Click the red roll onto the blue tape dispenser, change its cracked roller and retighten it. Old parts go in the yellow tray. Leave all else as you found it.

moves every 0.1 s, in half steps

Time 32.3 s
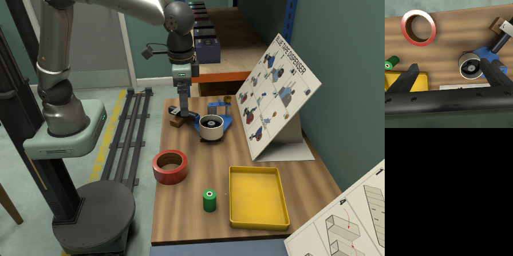C536 R492602413500600500497500600110e410529448

R500500500500500500460
R504504504500510500460
R508514508500526500460
R515524513500534500460
R519530517500538500460
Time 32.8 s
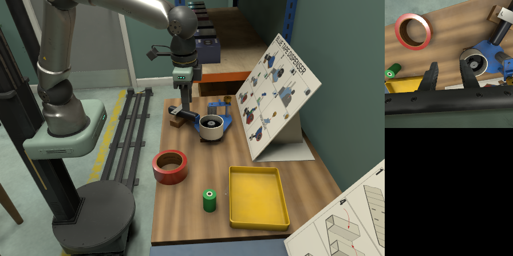C536 R494606415500600500517500599028e412530449

R523538521500538500484
R525544523500536500500
R525546523500538500500
R525546523500538500500
R523542523500536500500
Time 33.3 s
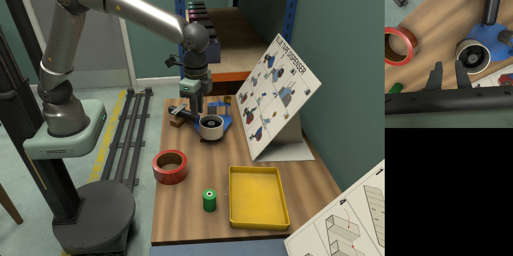C536 R501618421500600500551500586022e419533451

R519540517500536500500
R513532511500538498500
R508524508500538498500
R504512504500526500500
R502506500500510500500
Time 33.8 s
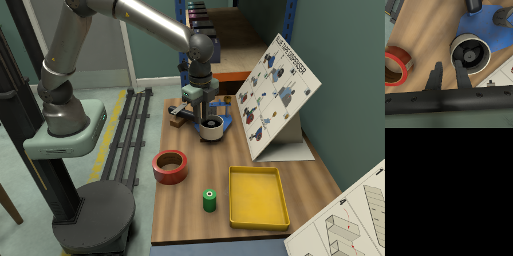C536 R504625423500600500574500567022e424536453

R500502500500502500500
hold
hold
R500504500
R504520504
R506538508
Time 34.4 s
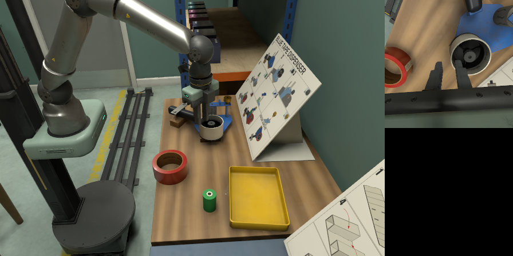C536 R504627423500600500574500567022e425537453

R504546506
R502542502
R500526500
R500508500
hold
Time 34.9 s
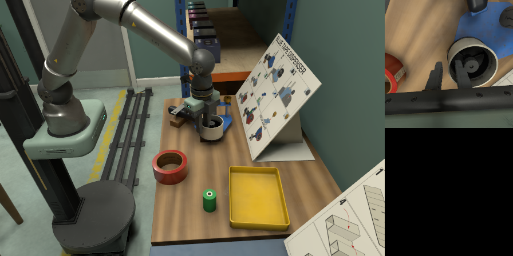C536 R505635424500600500574500567022e428539452

R500500500500500500478
hold
hold
hold
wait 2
R500488500
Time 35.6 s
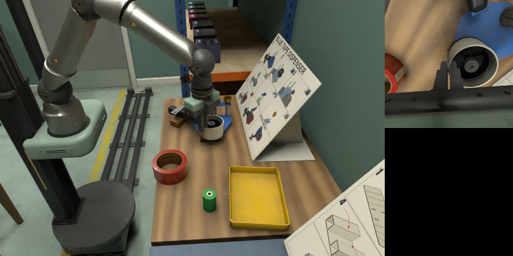C536 R505635424500600500574500567004e428539452

R500476500
R500462500
R500454500
R500450500
R500452500
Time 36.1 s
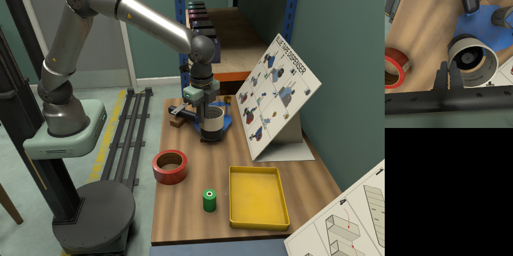C536 R505625424500600500574500567004e424536453

R500472500
R500492500
hold
hold
B500499500
B500492500
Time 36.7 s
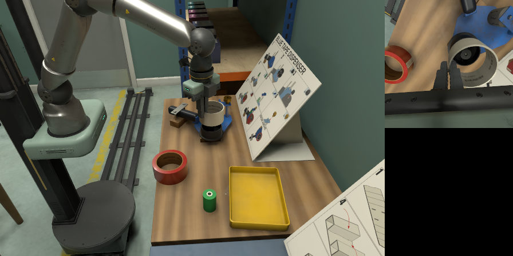C536 R505621424500600500574500567004e423536453

B500479500
B500464500
B501452500
B501445500
B500442500
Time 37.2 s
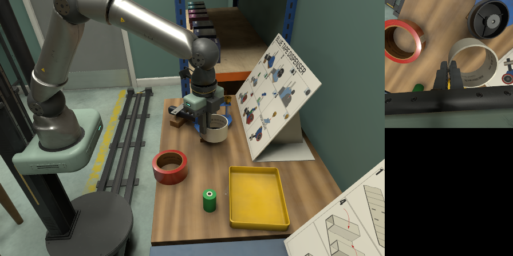C536 R506621400500600500574500567004e424536433

B500445500
B500453500
B501464500
B501477500
hold
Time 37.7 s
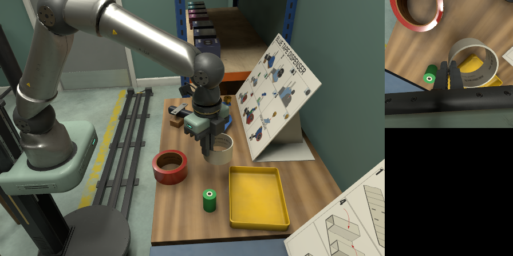C536 R507621379500600500574500567004e425536409

hold
hold
hold
hold
R502500498
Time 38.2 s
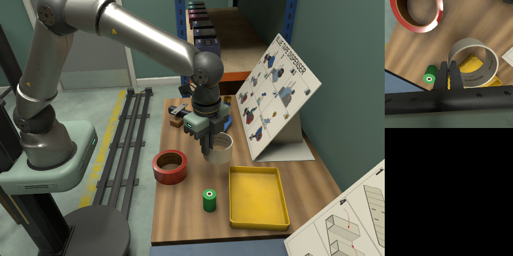C536 R507621380500600500574500567004e425536410

R513502481
R526504463
R539506444
R546506431
R552508423
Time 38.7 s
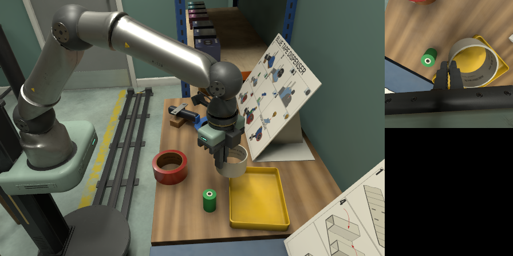C536 R516622367499600500574500567004e434544403

R552510423
R550516427
R547522433
R534530454
R517534477
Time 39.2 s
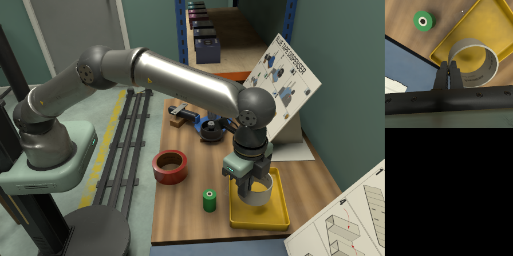C536 R527628350499600500574500567004e447563391

R506520494
R502506498
R500500500
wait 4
R500500502
hold
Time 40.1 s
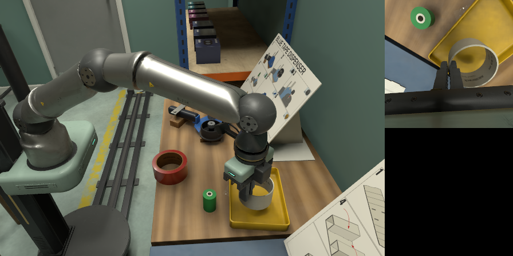C536 R528630350500600500574500567004e447564391

hold
hold
R498520496
R496538494
R498542494
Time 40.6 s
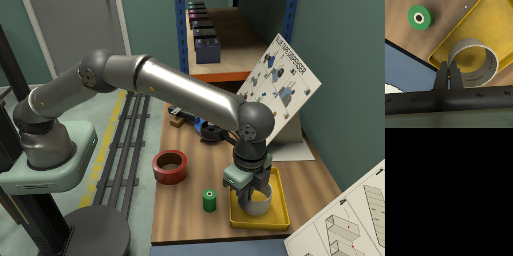C536 R527635349500600500574500567004e448565390

R500534498
R500526500
R500518500
R500510500
hold
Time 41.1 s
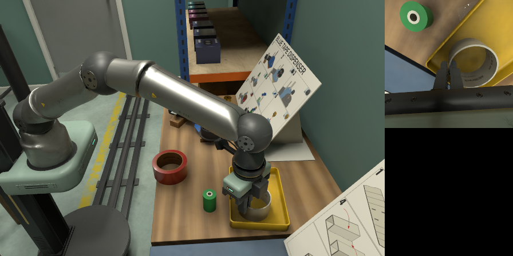C536 R527641349500600500574500567004e448566390

hold
R500502500500500500516
hold
hold
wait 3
R500476500500512500500
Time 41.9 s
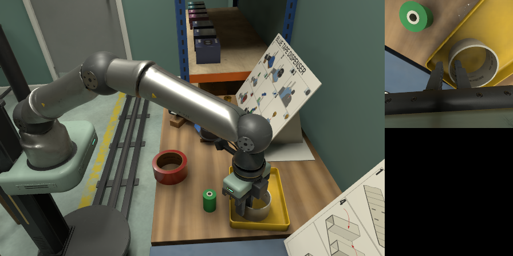C536 R527641349500600500574500567020e448566390

R494456504500524500540
R471456526500528500540
R444468549500530500540
R425478564500532500540
R418490570500532500538
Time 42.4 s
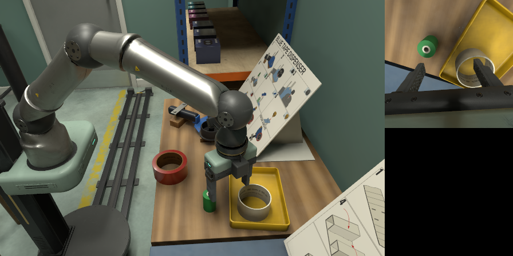C536 R517632358500600500589500545100e439550399

R418496572500532502500
R418494570500532502500
R418496570500532502500
R416496571500530500500
R418496570502530500500
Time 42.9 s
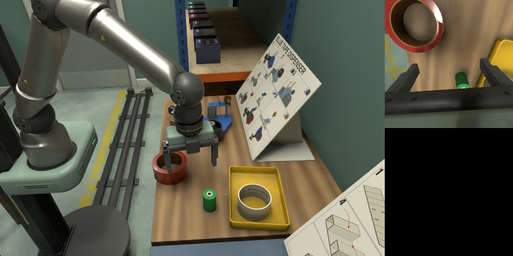C536 R494630378501600499599500516110e420532413

R419496568502532502500
R437506555500532502500
R458512538500530502500
R479510519500518502500
R494504504
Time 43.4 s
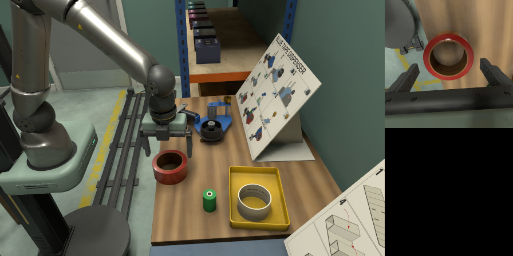C536 R479632391500600500600500490110e407525419

R500502500
hold
R500500500
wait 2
R500514500
R502530500
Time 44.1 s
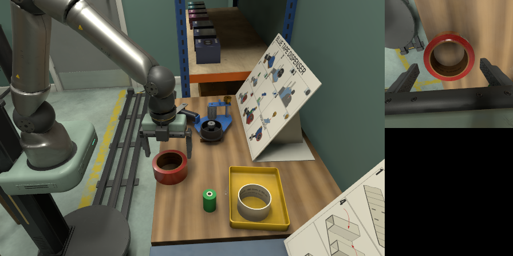C536 R479634391500600500600500490110e410526419

R502538500
R500538500
R500536500
R500530500
R500516500
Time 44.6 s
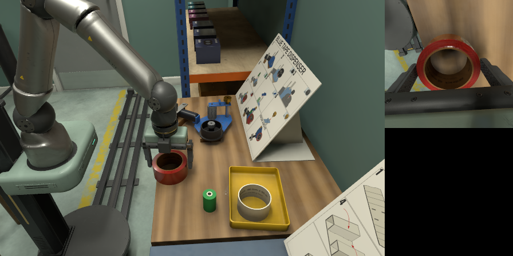C536 R479643391500600500600500490110e414528418

hold
hold
R500500500500500500460
R500500500500500500460
R500500500500500500460
R500500500500500500490
R500500500500500500490
R500500500500500500490
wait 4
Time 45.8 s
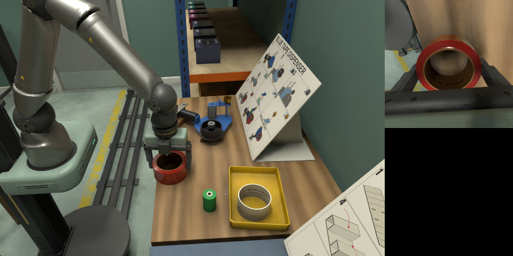C536 R479644391500600500600500490102e414528418

R500486500500508500500
R500468500500516500500
R500452500500520500500
R504444502500520500500
R517440521500522500500
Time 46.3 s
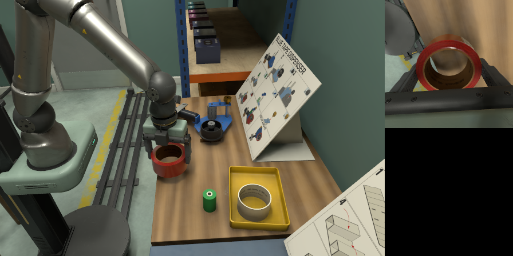C536 R479634391500600500597500476102e409526420

R534442540500526500500
R549456562500528500500
R560470573500528500500
R564476579500528500500
R564478579500526498500
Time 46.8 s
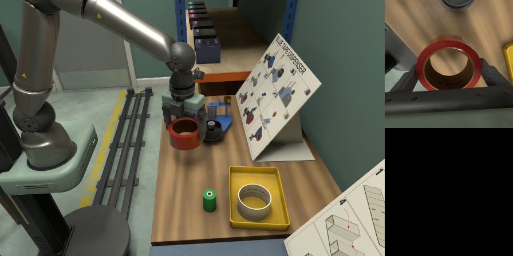C536 R495622410500600500586500449102e414529428

R564478579500526498500
R564480579502528500500
R562492577502528500500
R556508571500528500500
R536528544500526500500
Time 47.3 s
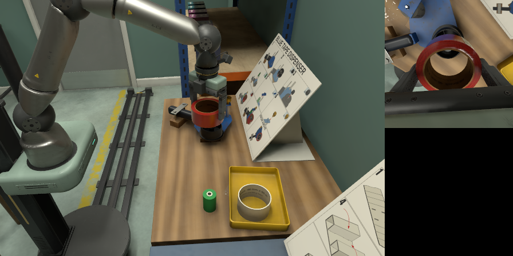C536 R510620429499600500572501430102e424535435

R515540517500524498500
R502528502500516498500
R500510500
hold
hold
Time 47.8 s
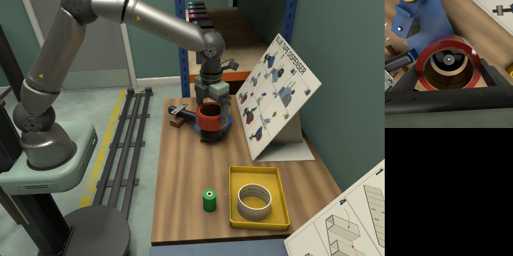C536 R512626431500600500563500422102e427537437

hold
R498518498
R498536498
R500544500
R500540500
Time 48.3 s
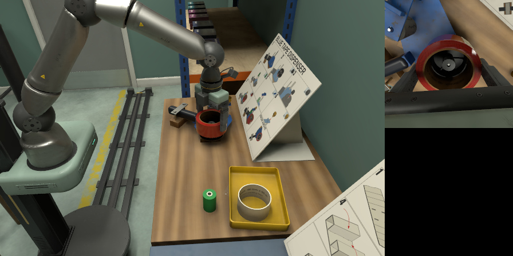C536 R512634431500600500563500422102e429539438

R500534500
R500526500
R500522500
R500528500
R500530500
hold
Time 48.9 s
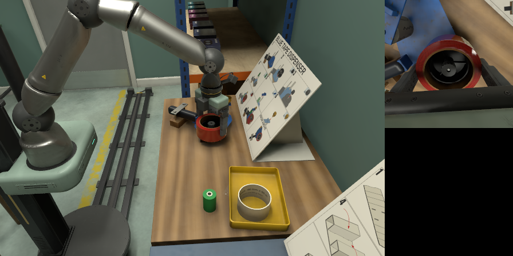C536 R512637431500600500563500422102e431540438

hold
R500516500
R500504500
R500498500
R500494500
R500492500
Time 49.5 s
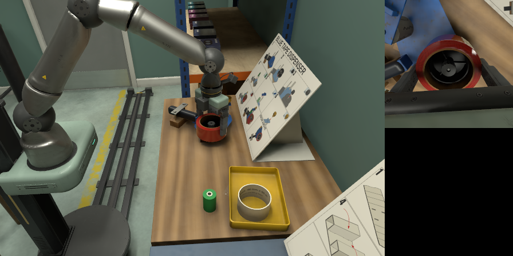C536 R512637431500600500563500422102e430540438

hold
hold
R500498500500500500510
R500500500
hold
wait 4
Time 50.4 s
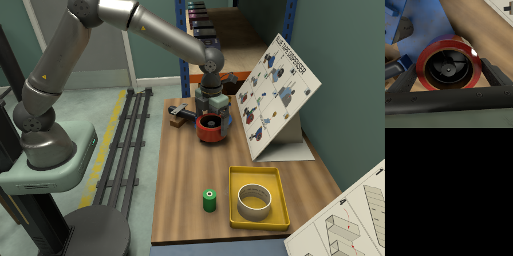C536 R512637431500600500563500422110e430540438

R500484500500512500500
R500464500500524500500
R500448500500526500500
R502442504500528500500
R511442519500530500500
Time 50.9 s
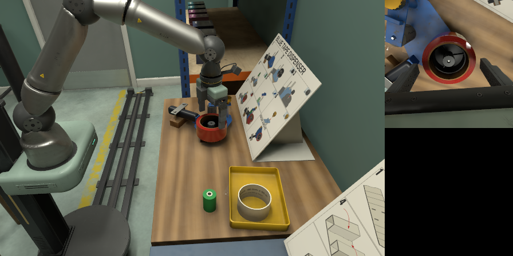C536 R512627431500600500547500411110e427538439

R524448539500530500460
R537468560500530500460
R544484572500532500460
R544494570500528500474
R539496562500526500500
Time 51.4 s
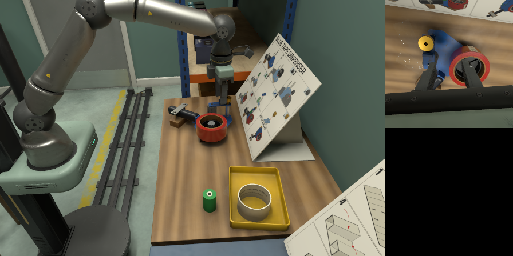C536 R522618447500600500519500402044e433544446

R533500550500526500500e527550559
R524508537500528500500e523564591
R518508533500524500500e513566589
R509502518e507540550
R502502504e501514516
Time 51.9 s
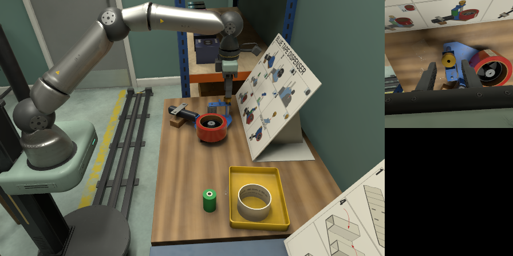C536 R528619457500600500498500400044e438558464

hold
hold
hold
hold
hold
R500514500
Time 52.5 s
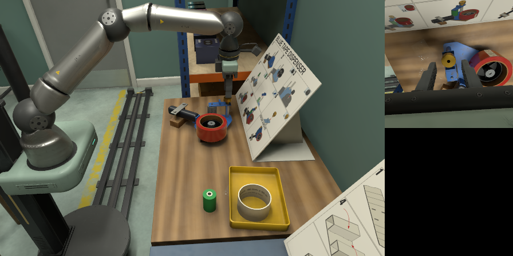C536 R528620456500600500498500400044e438559464

R500526500
R502530500
R500526498
R500516500
R500504500500500498500
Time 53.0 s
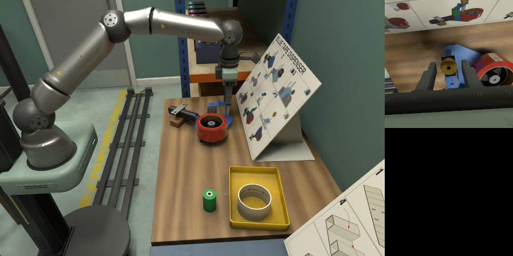C536 R528626456500600500498500400044e438560465

R500500500
R500500500500500500460
R500500500500500500460
R500500500500500500461
hold
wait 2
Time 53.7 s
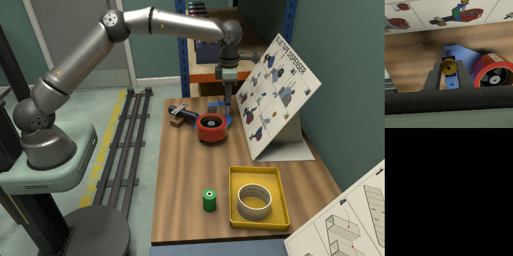C536 R528626456500600500498500400027e438560465

R500500500500456500500
R500500500500410500500
R500500498500394500500
R500498498500394500500
R500498498500394500500
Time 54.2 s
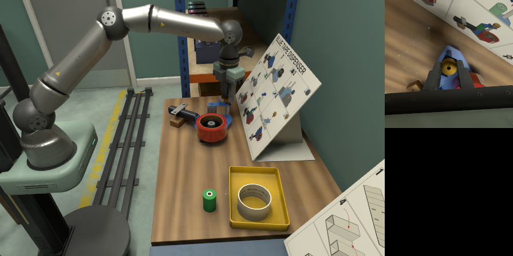C536 R528626456500600500566500425027e438557461

R500498498500392500500
R500498498500392500500e501492482
R500498498500394500500
R500498498500394500500
R500498498500392500500
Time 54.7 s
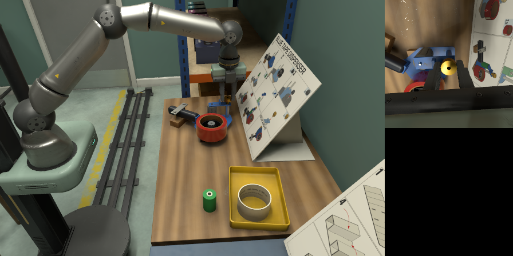C536 R528626456500600500598500518027e438554455

R500498498500394500500
R500498498500394500500
R500498498500394500500
R500498498500394500500
R500498498500392500500
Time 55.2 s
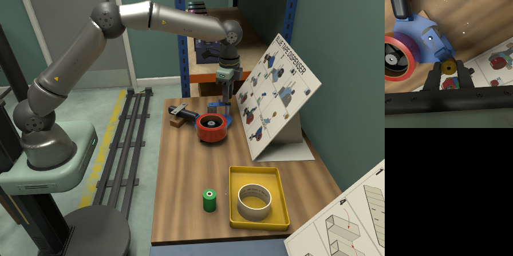C536 R528626456500600500536500593027e439551448

R500496498500392500500
R500496498500394500500e503496486
R500496498500394500500
R500496500500394500500
R500496500500394500500
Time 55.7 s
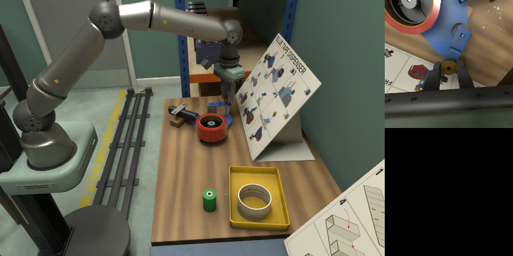C536 R528626456500600500439500580027e440550443

R500496500500392500500
R500496500500392500500
R500496500500394500500
R500496500500394500500
R500496500500392500500
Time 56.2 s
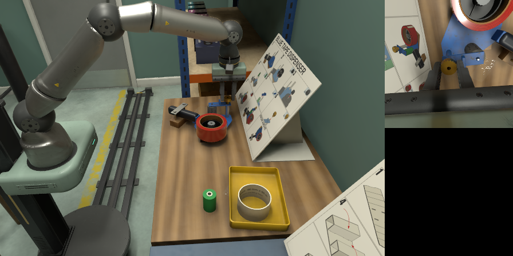C536 R528626456500600500402500479027e442550435

R500496500500392500500
R500496500500394500500
R500494500500394500500
R500494500500394500500
R500494500500392500500
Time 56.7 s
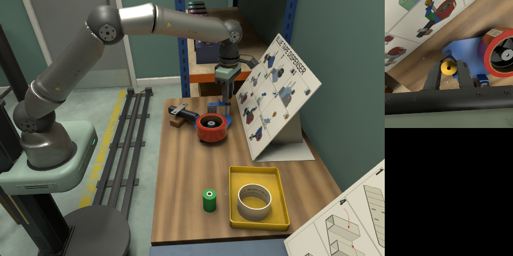C536 R528626456500600500457500410027e443550430

R500494500500392500500e505502484
R500494500500400500500
R500494498500440500500
R500494498500480500500
hold
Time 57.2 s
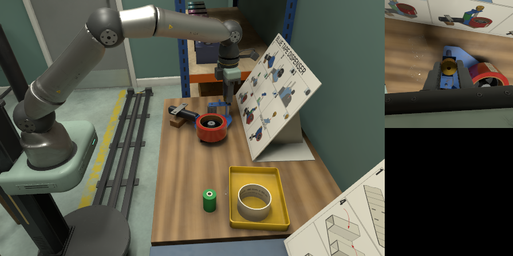C536 R528626456500600500524500403027e444551427

hold
R500494498500500500510
R500494498500500500509
hold
hold
